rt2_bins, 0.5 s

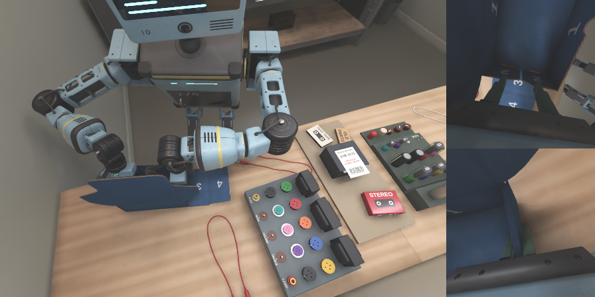R 504 -252 28, 43 5 -90, 13 -99 1, 9. L 468 -22 86, 0 0 -100, -99 -13 0, 56. Base. Camera 744 155 795, -50 -6 -86, -6 100 -3

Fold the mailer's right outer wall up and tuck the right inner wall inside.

0 128 128 116 129 129 129 236 128 128 128 128 128 128 124 128 128 128
